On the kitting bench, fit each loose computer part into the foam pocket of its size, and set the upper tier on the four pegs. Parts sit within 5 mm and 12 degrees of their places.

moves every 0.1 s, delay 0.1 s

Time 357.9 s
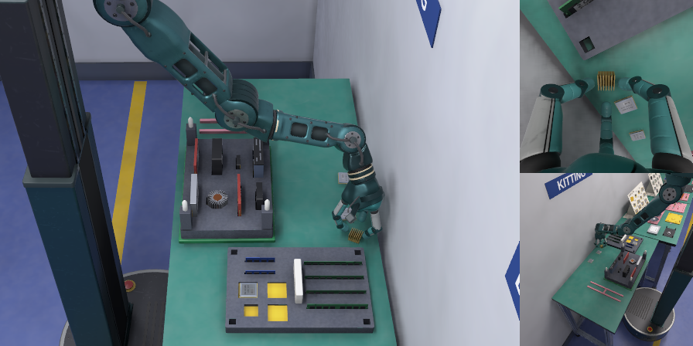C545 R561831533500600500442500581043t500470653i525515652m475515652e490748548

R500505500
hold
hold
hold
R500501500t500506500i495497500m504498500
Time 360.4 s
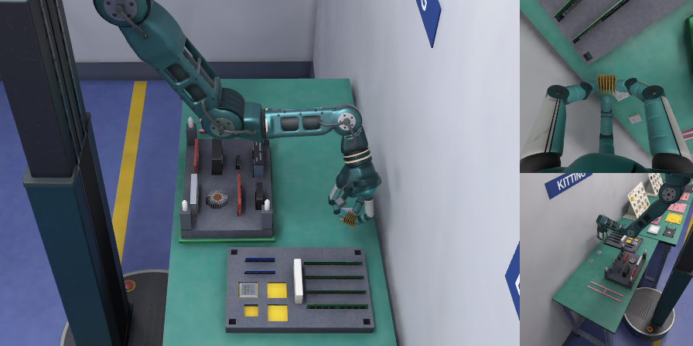C545 R553811525501600500458500591021t500478652i520512652m491505647e479755546

R463497464499518500500t500511496m502499499
R463500465499517501500
R464501465499517501500
R464501465499518500500
R463500465499518500500
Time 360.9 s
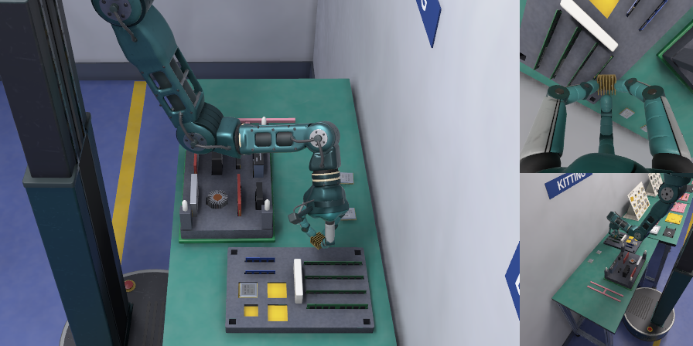C545 R533810506501600499490501600021t500478652i520512652m491505647e467760541

R464500465500518500500
R464500465500517500500
R464500465499517500500
R463502465499518500500
R464506466499518500500
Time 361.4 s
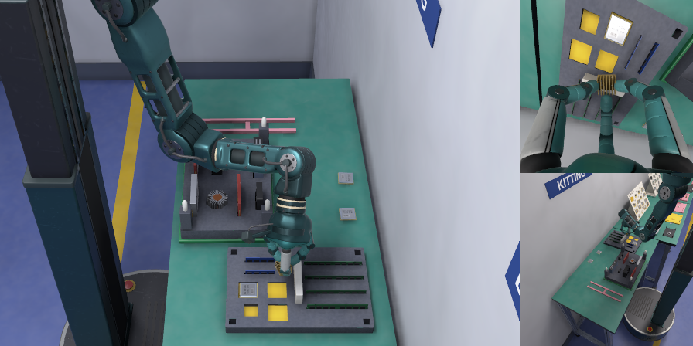C545 R513810487502600498524501597021t500478652i520512652m491505647e459762536

R466512468499517500500
R472522473499516500500
R480530480499515500500
R490529489499510500500t500510496i487491494m503499498
R497523497499505500500i487491494
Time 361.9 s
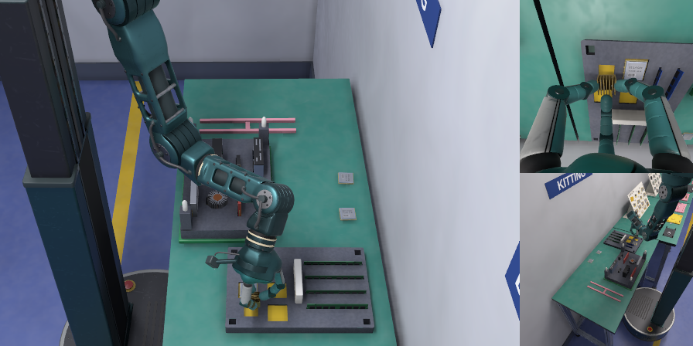C545 R500823474502600497549502587021t500478652i520512652m491505647e457762533

R499512500i487491493
Ri487491494m502499499
R500500500500500500500i487490493
Ri487490493
Ri487490493
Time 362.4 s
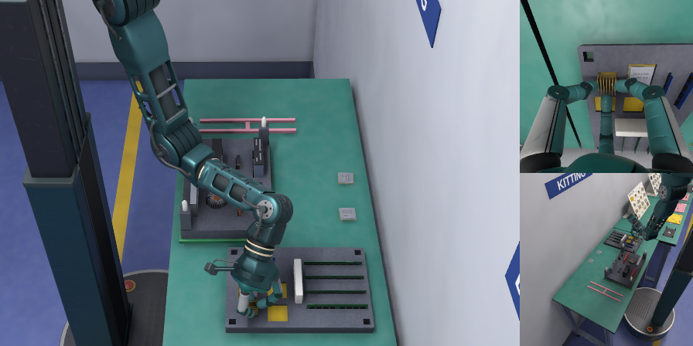C545 R500826474502600497551502586020t500478652i520512652m491505647e457762533

Ri487490493
R499498502499501500500i487490493
R498497503498502500500i487490493
R499500502i487490494
R500503501i488490494
R500505500i488490493
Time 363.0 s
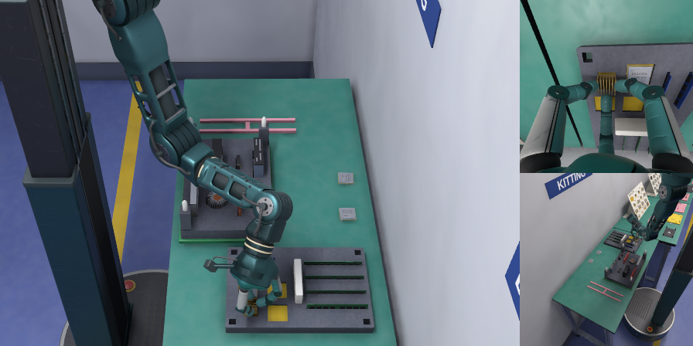C545 R500826475501600495552504585020t500478652i520512652m491505647e457762533

R500506500i487490493
R500506500i487489493
R500505500i488490494
R500503500i488490494
Ri488489494
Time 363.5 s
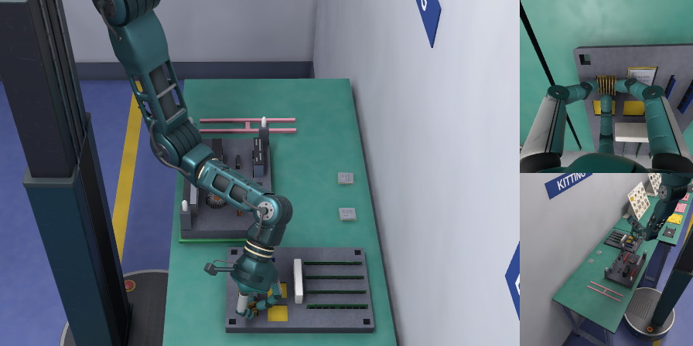C545 R500828475501600495552503585020t500478652i520512652m491505647e457762533

Ri488489494
Ri488489494
Ri488489494
Ri488489494
Ri488489494
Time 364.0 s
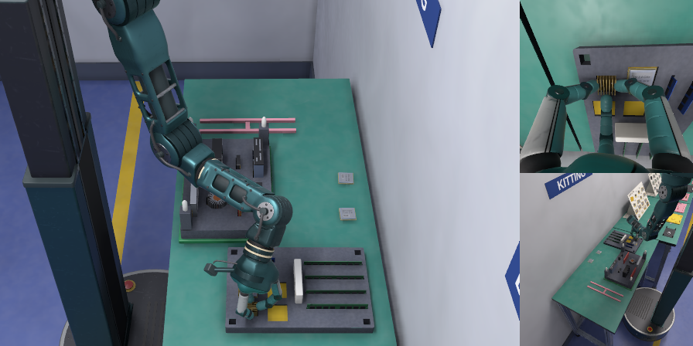C545 R500828475501600495552503585020t500478652i520512652m491505647e457762533

Rt500506498i493494497m501500500
Rt500501500i499499500
Rt500499500i501500500m499500500
Rt500499499i502501500m498501500
Rt500499499i502501500m497502500
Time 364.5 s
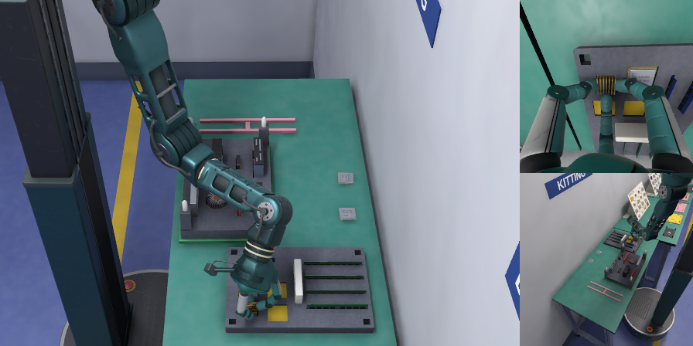C545 R500828475501600495552503585022t500476653i521512652m491505647e457762533

Rt500498499i503502500m497502500
Rt500496500i506503501m492505503
Rt500496500i507504501m490506504
Rt500498500i507504501m490506504
Ri506504501m492504503
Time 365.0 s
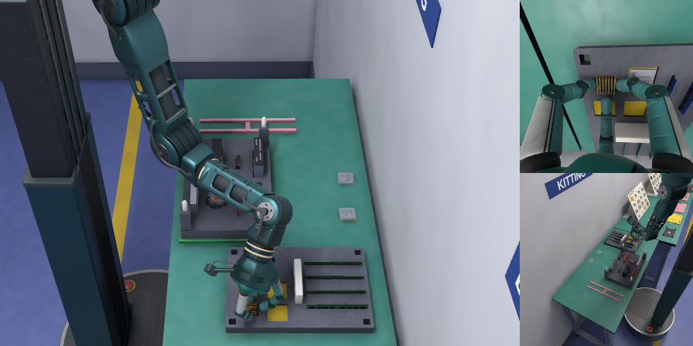C545 R500828475501600495552503585033t500471652i523513652m484509649e457762533

R500499500m495503502
R500497500i505503501
R501486502t500494500i509505501m493504501
R504468507t500492500i505503500m492505500
R508460516i502501500m493504500
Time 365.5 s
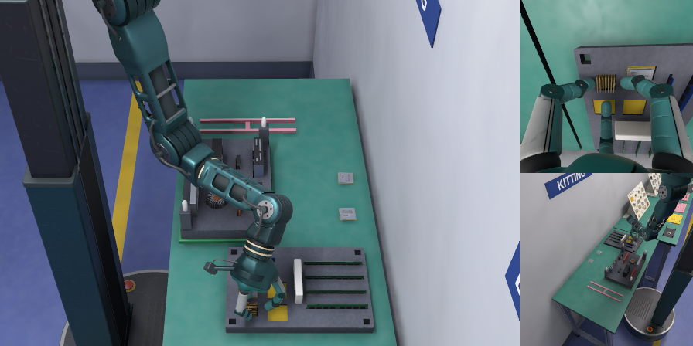C545 R500824475501600495552503585050t500468652i532518653m474515652e456762534

R515465528t500497500
R521475538
R525485544
R526494547501499500500
R526498548
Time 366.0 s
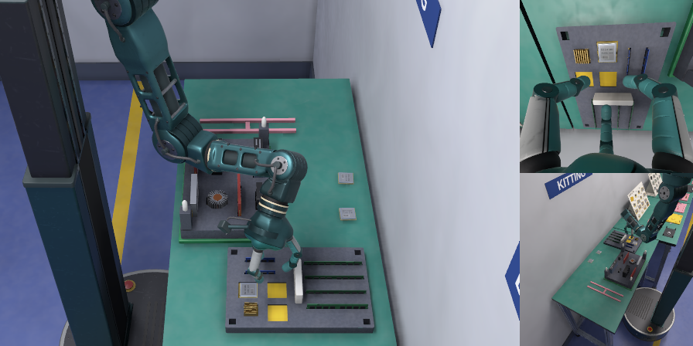C545 R510810494502600494552504585057t500463652i532519653m468518652e459763539

R524499545501495500500
R522500540501488501500
R520500537501483501500
R519500535501482501500
R519500535501482501500
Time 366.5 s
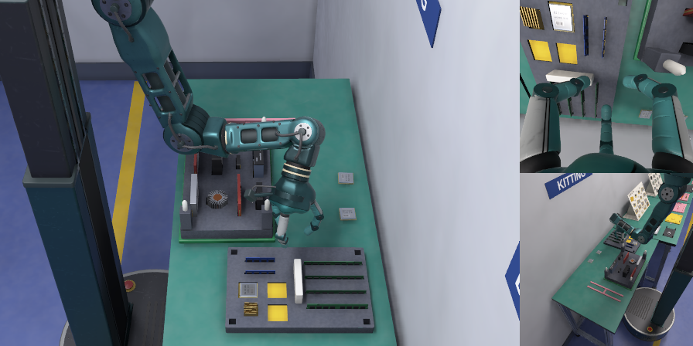C545 R521809516501600495534504594057t500463652i532519653m468518652e463762545

R519500535501481500500
R520500535501481500500
R519500535501482500500
R519500535501482501500
R519500535501482501500
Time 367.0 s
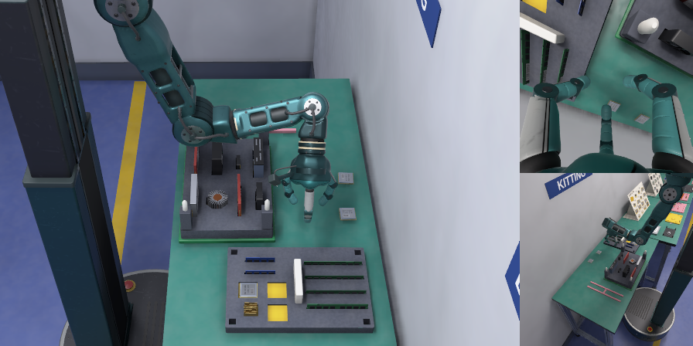C545 R532810535501600496500504600057t500463652i532519653m468518652e467761551

R519500535501481500500
R518500535501481500500
R519499535501482500500
R519499535501482500500
R519500535501482500500
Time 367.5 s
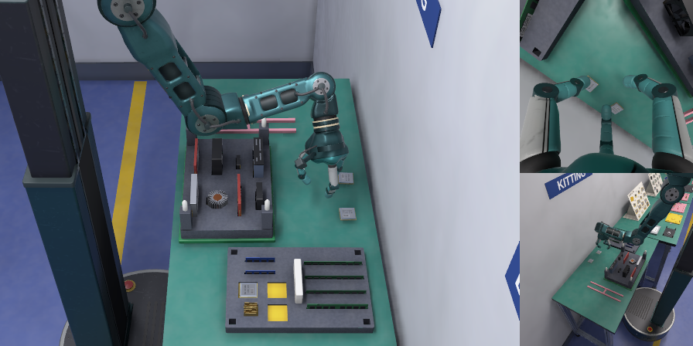C545 R541809553501600497469503595057t500463652i532519653m468518652e471758556

R519501535501482500500
R518502534501482500500
R518505534501481500500
R518509534501481500500
R517515531501482500500
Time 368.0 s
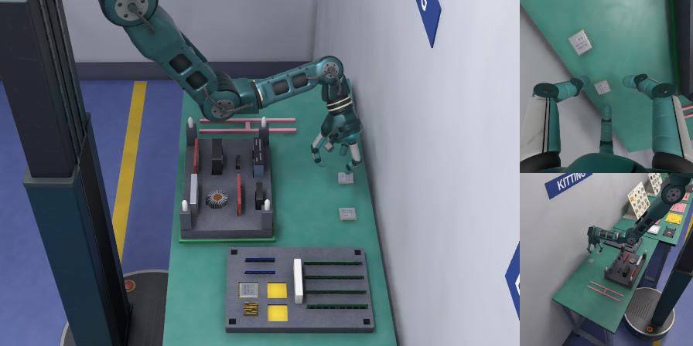C545 R552811573500600499436501577057t500463652i532519653m468518652e480753565

R514522526501482500500
R511530520501482499500
R507531512501485499500
R503526505501491499500
R501518501
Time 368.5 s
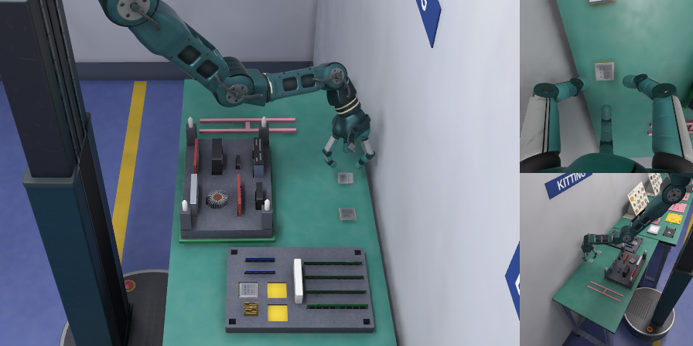C545 R558825585500600500415500553057t500463652i532519653m468518652e485748569

R500508500
R500502500500500500500
hold
R500499499
hold
